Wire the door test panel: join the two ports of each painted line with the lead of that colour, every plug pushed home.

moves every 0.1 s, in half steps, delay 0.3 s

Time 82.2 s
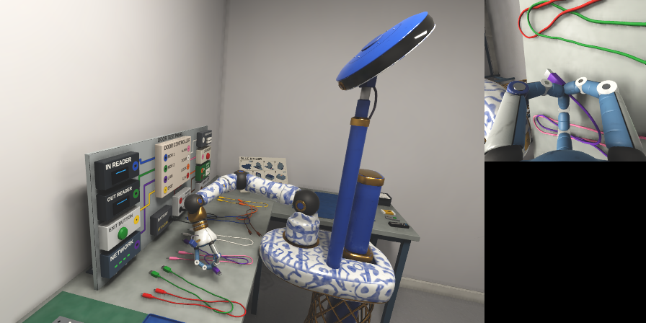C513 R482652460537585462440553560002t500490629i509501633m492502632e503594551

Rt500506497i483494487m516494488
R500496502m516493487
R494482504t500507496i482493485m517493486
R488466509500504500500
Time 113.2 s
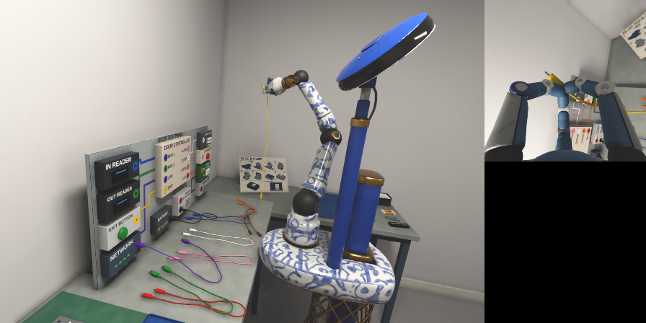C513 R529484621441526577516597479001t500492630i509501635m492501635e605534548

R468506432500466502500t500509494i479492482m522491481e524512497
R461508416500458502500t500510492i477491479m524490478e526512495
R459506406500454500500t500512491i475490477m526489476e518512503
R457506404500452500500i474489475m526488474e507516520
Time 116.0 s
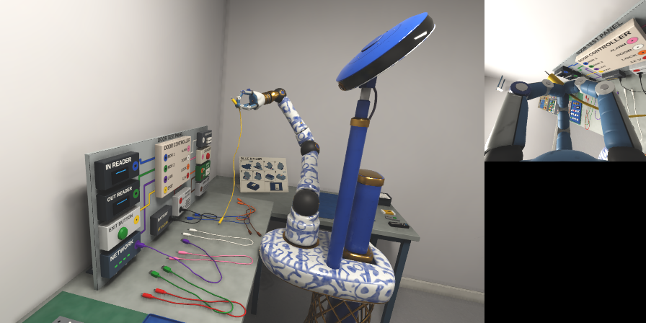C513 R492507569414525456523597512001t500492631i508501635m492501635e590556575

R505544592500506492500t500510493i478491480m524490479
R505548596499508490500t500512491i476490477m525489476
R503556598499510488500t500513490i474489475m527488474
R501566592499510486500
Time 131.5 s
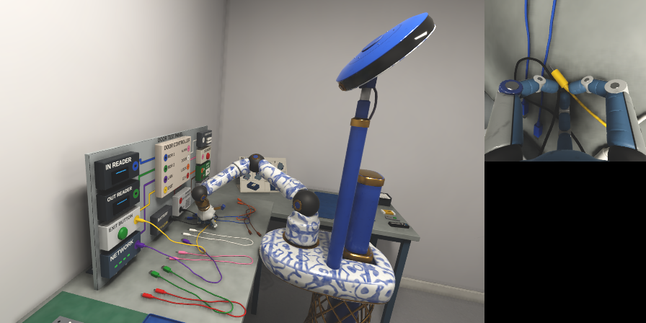C513 R468661561518585549471552420012t500480632i514506631m493502632e522575567

Rt500508497i493498497m508497494
Rt500514492i486494490m515492485
Rt500518488i480491484m520490477
Rt500516490m520490479
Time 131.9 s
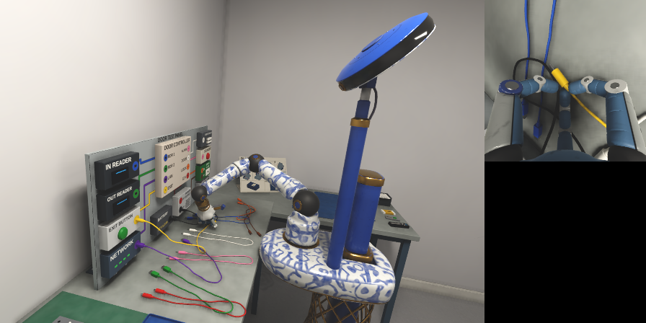C513 R468661561518585549471552420009t500480633i514506631m497501633e522576567

R502502502i479491485
R502494502
R500488502t500513491i479491485
R500484502t500514491m521489478
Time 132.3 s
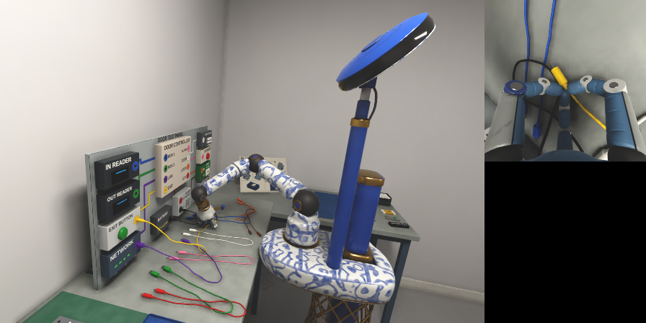C513 R468661561518585549471552420003t500487630i514504630m498500632e522576567

R500478500i479491484
R500472500
R500470500t500514490i478491483m522488477
R500472500
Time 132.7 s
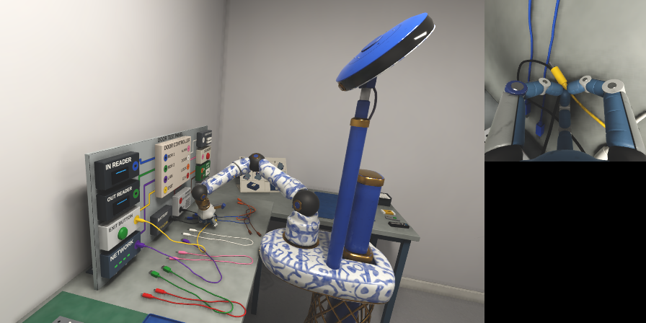C513 R468659562518585549471553420003t500487631i513504631m498500633e523573567

R500482500
R500492500t500515489i478490482
hold
hold
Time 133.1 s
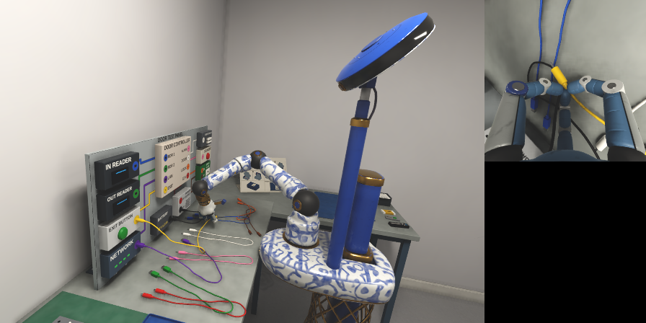C513 R468653562518585550471553420003t500488632i513504632m498500633e524570566

Ri477490482
hold
R498492496
R495478490e500494498
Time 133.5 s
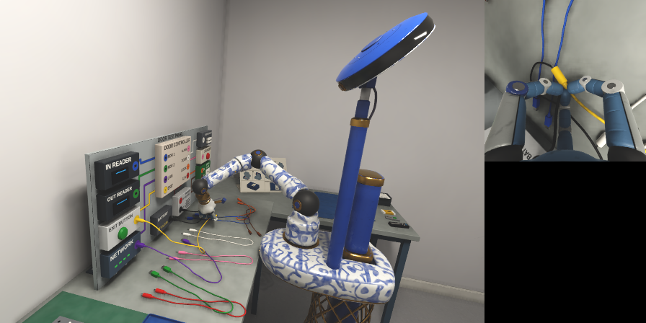C513 R468652562518585550471553420003t500488632i513504632m498500633e524570566

R493458480500490500500t500516488e506482496
R490440468500472500500e514464491
R490432461500456500500e522454491
R490434459498446500500i477490481e528456494
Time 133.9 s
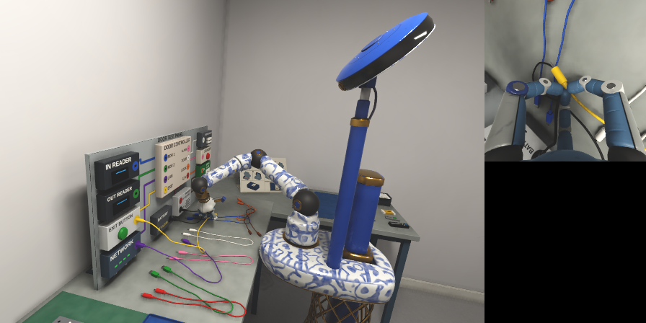C513 R467647560516585550473553419002t500488632i513504632m498500634e524568565

R488442459498442500500e532460498
R488448461498442500500e534466500
R488452461498442500500e534472504
R488454461498442500500e534480508
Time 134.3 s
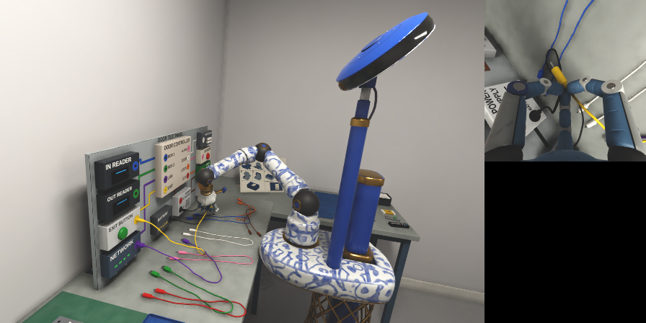C513 R464634551497585552505552415002t500488632i513504632m498501634e530558564

R488456461500442500500m522488475e535486512
R488460459500442500500
R490460457498442500500
R491456452498440502500t500518486
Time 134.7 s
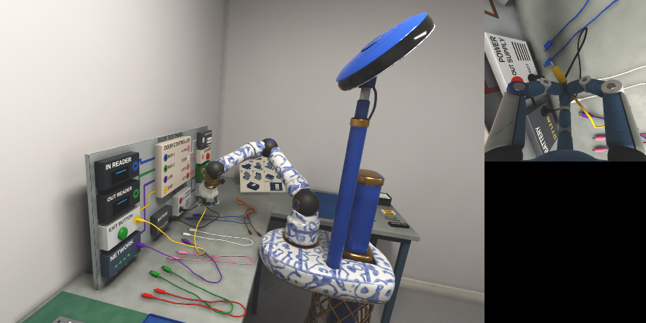C513 R461624542475585546541552425003t500488633i513504632m498500634e537554565

R491452448498440502500i476492481m521491476e527510521
R480464459498440500500m521490476e515522523
R470468464498440500500e507526522
R470466460498442500500e499526516
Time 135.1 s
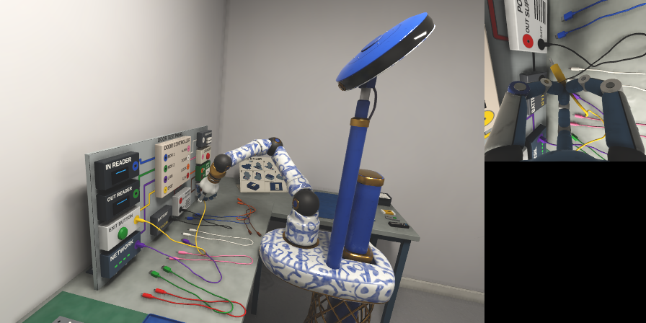C513 R458615532458585531570552450002t500488633i513502632m499498633e543554568

R464468460498442500500e487532513
R450470467500440500500e474536509
R443476477500444500500e466538506
R437484487498450502500e460540500
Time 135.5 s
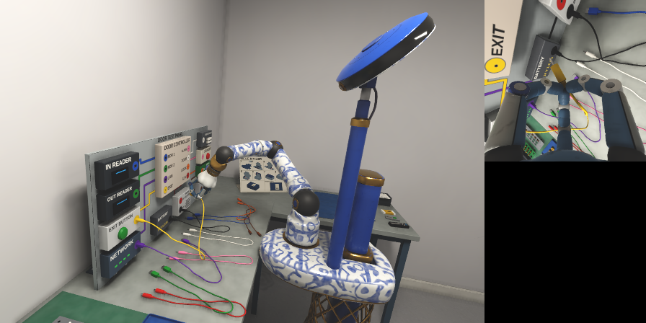C513 R451608523450586509585551485002t500489633i513502632m499498633e542559572

R444492497500464502500e464534496
R460496504500482502500
R476498503
hold
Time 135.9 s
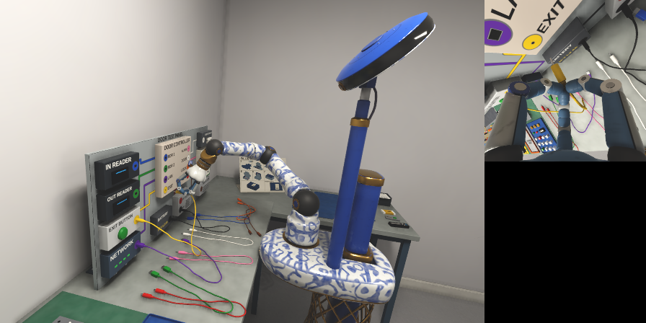C513 R438604519450586491585551515002t500489633i513502632m499498633e534567572

R498500502
hold
hold
hold
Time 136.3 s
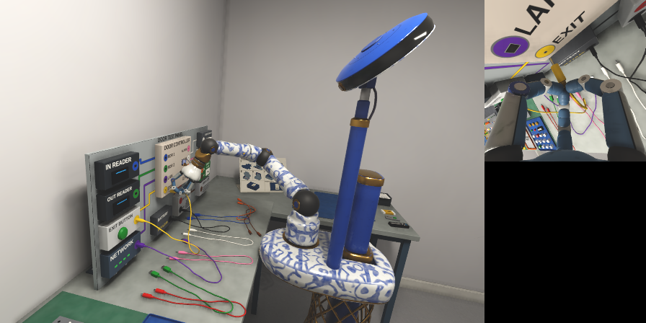C513 R435604520450586490584551517002t500489633i513502632m499498633e532568571

hold
hold
hold
hold
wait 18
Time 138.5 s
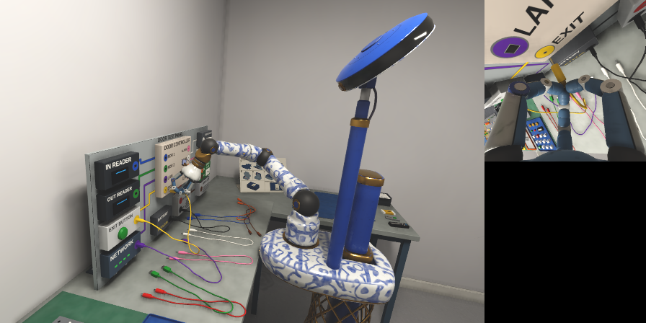C513 R435604520450586490584551517002t500489633i513502632m499498633e532568571

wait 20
R516498495
R536500492500498500500
R565504488500482500500
R589510485500464500500e556532543
R595520487498450500500
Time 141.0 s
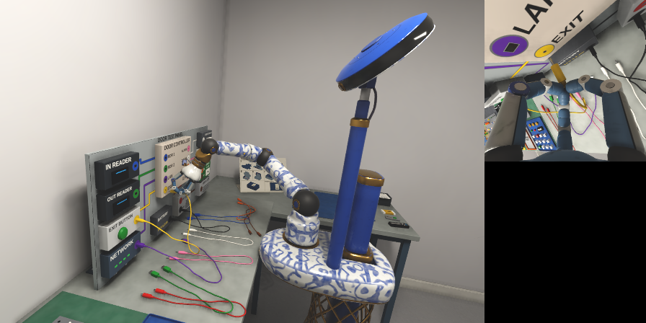C513 R437604519450586490584551517002t500489633i513502632m499498633e534567572

R590532491498442500500
R580544496498440498500
R570552498498440498500
R558558499498438498500e521586521
